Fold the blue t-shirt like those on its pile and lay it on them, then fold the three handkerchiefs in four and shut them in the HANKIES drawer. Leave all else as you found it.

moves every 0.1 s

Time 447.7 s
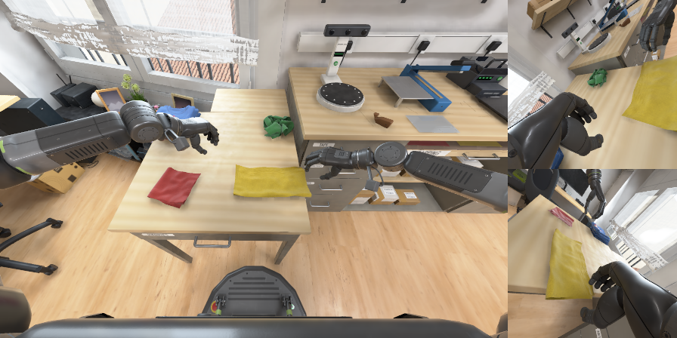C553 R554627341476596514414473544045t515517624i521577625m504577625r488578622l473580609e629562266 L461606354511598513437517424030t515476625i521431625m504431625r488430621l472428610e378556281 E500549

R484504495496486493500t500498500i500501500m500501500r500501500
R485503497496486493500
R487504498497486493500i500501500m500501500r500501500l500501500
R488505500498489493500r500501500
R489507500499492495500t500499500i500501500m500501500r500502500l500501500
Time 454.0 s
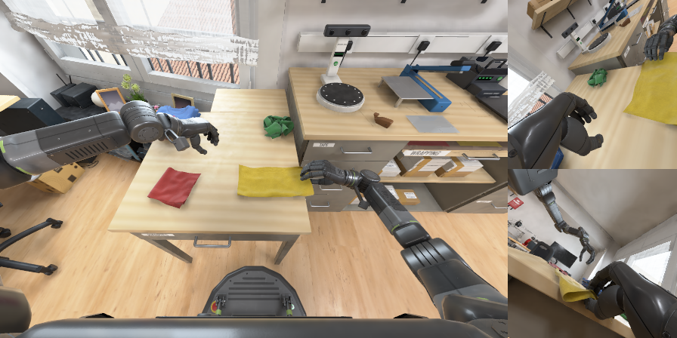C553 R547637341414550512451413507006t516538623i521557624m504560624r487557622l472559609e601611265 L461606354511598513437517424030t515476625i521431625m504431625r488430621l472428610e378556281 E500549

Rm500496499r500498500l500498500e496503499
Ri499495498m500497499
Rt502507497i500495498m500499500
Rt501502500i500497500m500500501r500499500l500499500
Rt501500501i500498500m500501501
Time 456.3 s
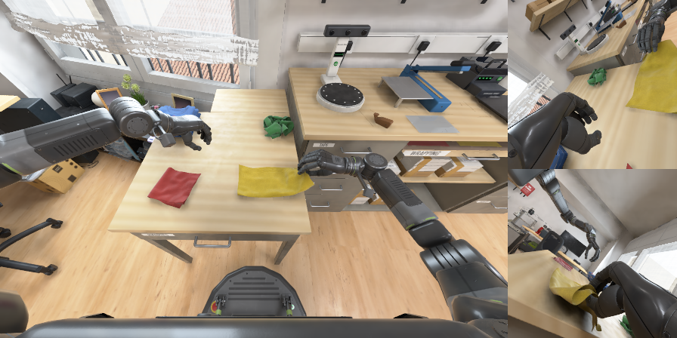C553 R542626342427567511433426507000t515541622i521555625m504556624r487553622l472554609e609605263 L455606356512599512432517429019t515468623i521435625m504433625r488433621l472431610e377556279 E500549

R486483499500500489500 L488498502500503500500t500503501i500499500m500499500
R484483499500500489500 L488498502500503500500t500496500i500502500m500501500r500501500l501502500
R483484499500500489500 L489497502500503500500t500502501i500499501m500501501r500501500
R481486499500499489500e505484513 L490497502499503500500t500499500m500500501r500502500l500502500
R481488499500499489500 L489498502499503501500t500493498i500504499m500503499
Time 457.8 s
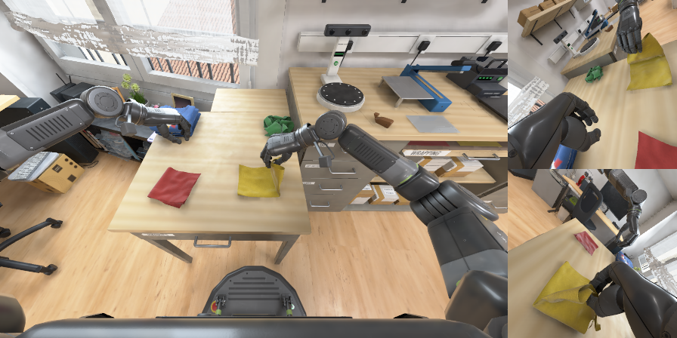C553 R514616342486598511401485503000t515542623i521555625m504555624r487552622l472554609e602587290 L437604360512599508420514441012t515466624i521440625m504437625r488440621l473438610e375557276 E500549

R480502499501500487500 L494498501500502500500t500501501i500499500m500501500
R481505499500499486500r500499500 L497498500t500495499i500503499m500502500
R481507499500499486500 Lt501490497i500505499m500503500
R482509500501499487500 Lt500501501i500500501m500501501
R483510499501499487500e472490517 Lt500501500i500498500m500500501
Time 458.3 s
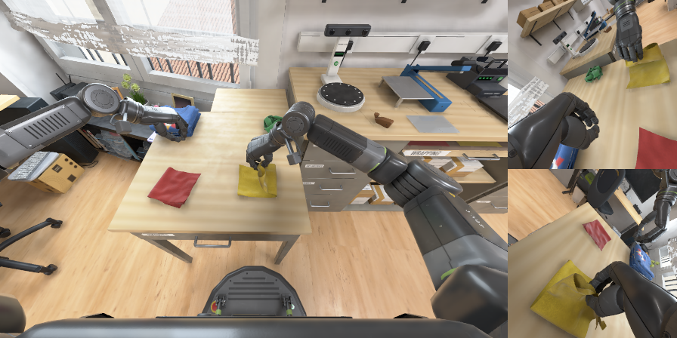C553 R504619342510599511401510502000t515542623i521555625m504555624r487551622l472553609e589582300 L435604361512599508419514443001t516458622i521444624m504440625r488440621l473438610e375557276 E500549

R484510499501499486500 Lt500496499i500501499m500502499
R486509500501500486500t501505499m500499500 Lt500504501i500499501m500501500
R486510499500500487500t501504499
R487510499500499487500l500499500
R488511499500499487500t501505499
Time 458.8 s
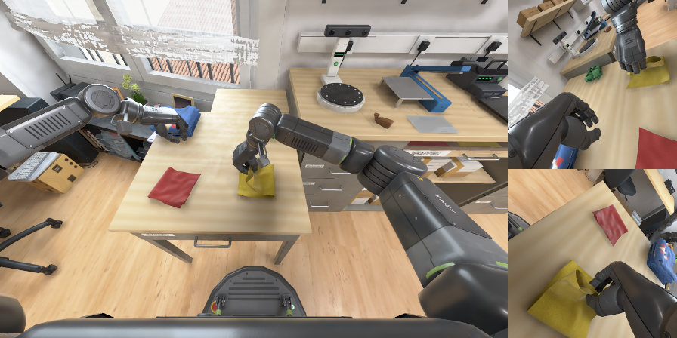C553 R497625342535593512406535501000t515542623i521555625m504555624r487551622l472553609e573578307 L435604361512599508419514443009t515465624i521441626m504440625r488440621l473438610e375557276 E500549

R490511499500499488500
R492510499500499490500
R495507500500499492500i499494498m500499500r500499500l500499500
R498503500m500498500
R500500499501500499500
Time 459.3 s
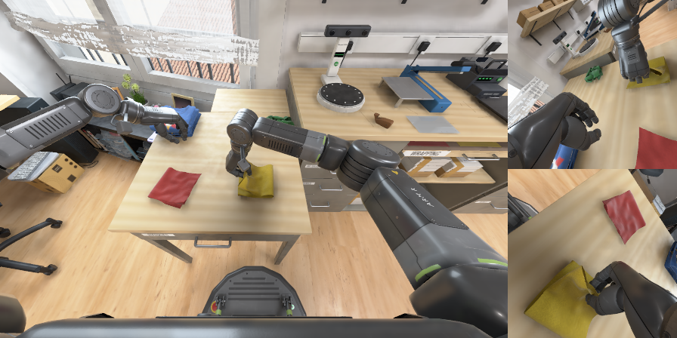C553 R494630342549586512413550499000t515543623i521555626m504555625r487550622l472552609e562577309 L436604361512599508419514443010t515466624i521441626m504440626r488440621l473438610e376557276 E500549

Rt501505498
R501499499500500500500r500499500
hold
hold
Rt501506498
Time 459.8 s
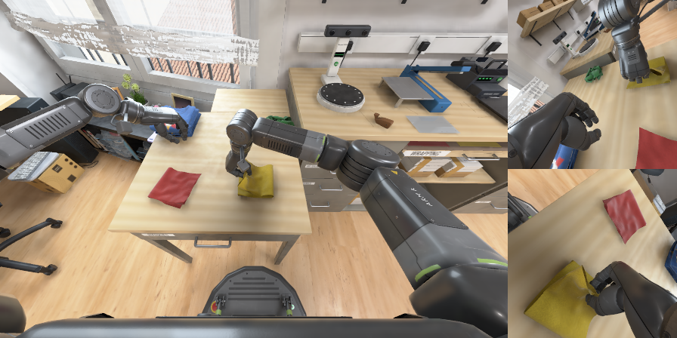C553 R494630342550586512413550500000t515542623i521555625m504554625r487549622l472552609e562577309 L436604361512599508419514443010t515466624i521441626m504440626r488440621l473438610e375557276 E500549

hold
L502499499
R502499498 L503498499
hold
hold
L501499499
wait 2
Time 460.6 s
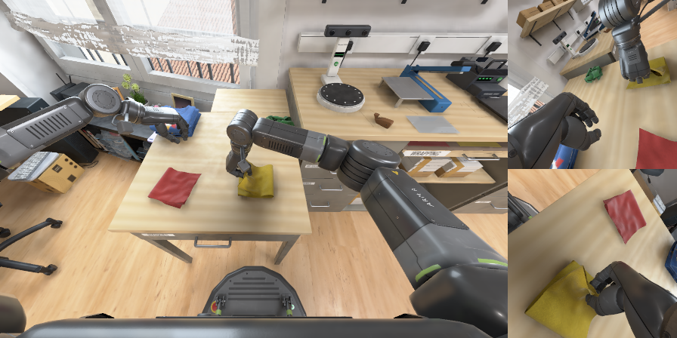C553 R494630342550586512413550500000t515542623i521555625m504554625r487549622l472552609e562577309 L436604361512599508419514443010t515466624i521441626m504440626r488440621l473438610e376557276 E500549

R500499499500500499500
R498502499500500496500
R496506499500500493500
R495507498500500492500
R495505498500501492500
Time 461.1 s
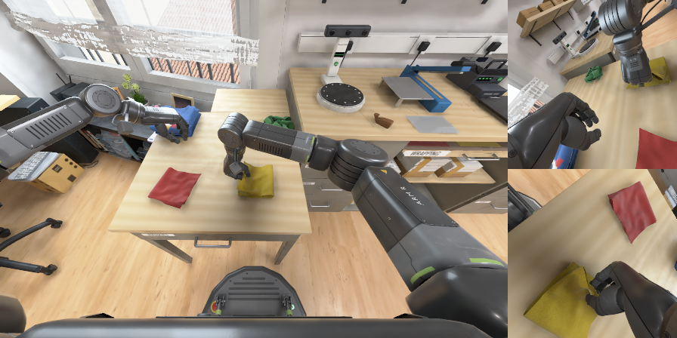C553 R493632342558581512419558500000t515542623i521555625m504554625r487549622l472552609e556577310 L436604361512599508419514443010t515466624i521441626m504440626r488440621l473438610e376557276 E500549

R496503499499501492500
R496501499499500492500
R496499499500500494500t501503499i500496499m500500499r500502500l500501500
R497497499500501497500t500498500i500500499m500502500r500506500l500505500
R498496499499501499500t500492501i500505500m500506500r500510500l502506499
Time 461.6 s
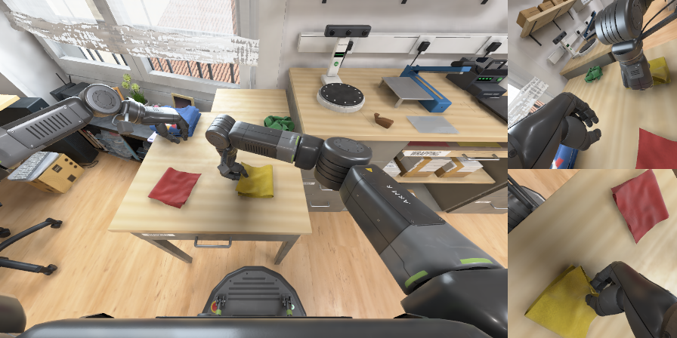C553 R491633342566574510425566500000t515541623i521555625m504555625r487552622l472554609e548575310 L436604361512599508419514443010t515466624i521441626m504440626r488440621l473438610e376557276 E500549

R498496499t500493501i500503500m500503501r500508500l500506500
R497496499t500490501i500508500m500507500r500508500l500506500
R497496499500501502500t500496500i500503500m500503500r500504500l499506500
R497497499499501503500t500493500i500507500m500507500r500507500l500508500
R497498499499500504500t500498500i500502500m500502500r500503500l500505500
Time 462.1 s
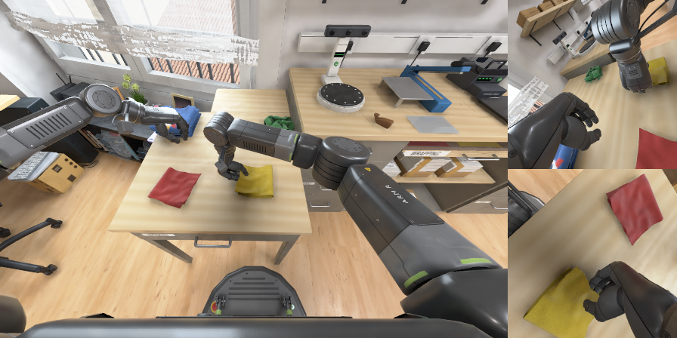C553 R489631342564576508424565500018t515530624i521563625m504563625r487563622l472564609e546575310 L436604361512599508419514443010t515466624i521441626m504440626r488440621l473438610e376557276 E500549

R496497499499500504500t500494500i500506500m500506500r500507500l500508500e500496501
R496497499500501504500t500498500i500502500m500502500r500503500l500504500e500493502
R495496500500501505500t500494500i500506500m500506500r500506500l500506500
R494495499500500506500t500498500i500502500m500502500r500502500l500502500
R493495499500500507500t500494500i500505500m500505500r500505500l500505500
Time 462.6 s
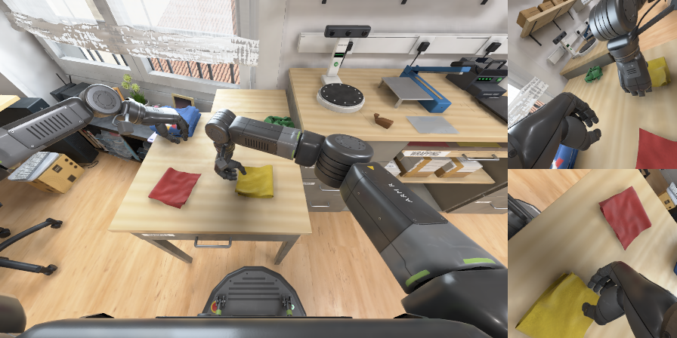C553 R485630342557582507418557500029t515525624i521569625m504569625r487570622l472571609e548573310 L436604361512599508419514443010t515466624i521441626m504440626r488440621l473438610e376557276 E500549

R494494499500500508500
R496491500499502510500
R498487501498504512500
R500483502498505513500m500501500
R500480502498505514500
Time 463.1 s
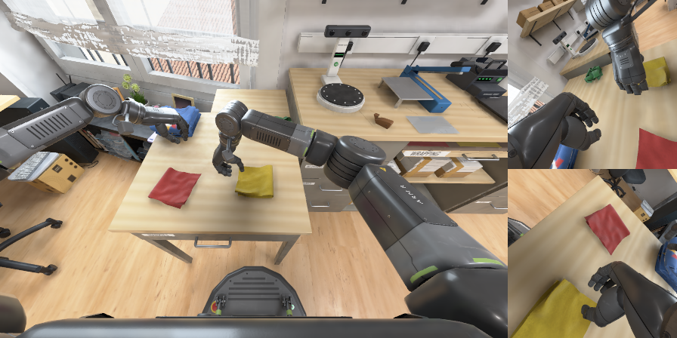C553 R482625342540592502408540503036t515521624i521572625m504572625r487573622l472575609e554575310 L436604361512599508419514443010t515466624i521441626m504440626r488440621l473438610e376557276 E500549

R501480503498506514500
R502481504498506513500
R504484505500508511500
R505485505502510510500
R509487506503511508500
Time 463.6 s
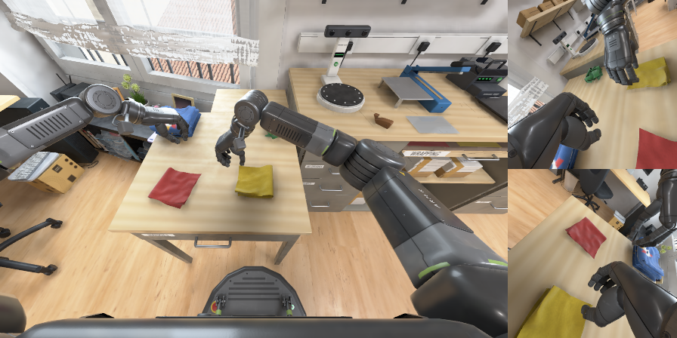C553 R483616345519598498403519517036t515521624i521572625m504573625r487573622l472575609e564577309 L436604361512599508419514443010t515466624i521441626m504440626r488440621l473438610e376557276 E500549

R513487508503512508500
R517487511503512508500
R520487512503512508500
R523488514503511508500e526500494
R525489515504511508500
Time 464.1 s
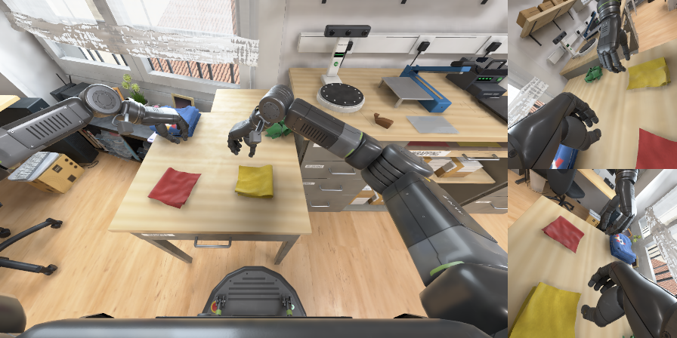C553 R492610352505600501408504538036t515521624i521572625m504573625r487573622l472575609e577578306 L436604361512599508419514443010t515466624i521441626m504440626r488440621l473438610e375557276 E500549

R528489516504512507500
R531490517503512508500
R534490519503512508500
R536491520503511508500
R538492521503511508500
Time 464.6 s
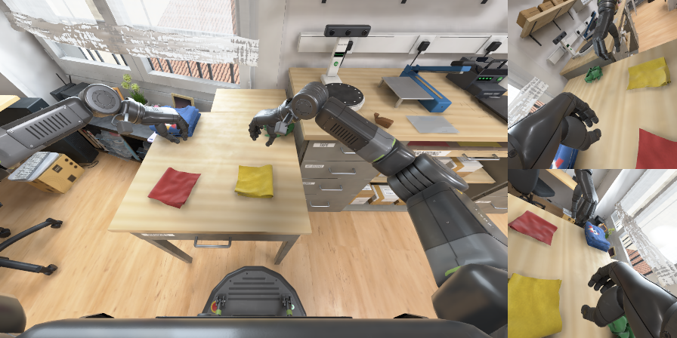C553 R508605363491599508418489557036t515521624i521572625m504573625r487573622l472575609e591579300 L436604361512599508419514443010t515466624i521441626m504440626r488440621l473438610e375557276 E500549

R538493521503511507500
R525496513502507504500
hold
R501499499
hold
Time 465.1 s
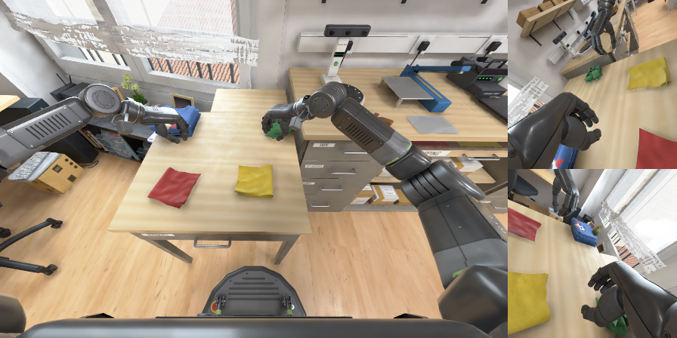C553 R516604367487599511424483563036t515521624i521572625m504573625r487573622l472575609e597580296 L436604361512599508419514443010t515466624i521441626m504440626r488440621l473438610e375557276 E500549

R501499499501501500500 L502499499t500501500i500499499
R505499501501503501500 L507500497500500501500
R510498502501506501500 L513502496499500502500t500502500i500498500m500498500r500499500l500498500
R516497504502509501500 L520504494498500502500
R519497505502511501500 L525506493498500502500t500502500i500498500m500497500r500497500l500497500
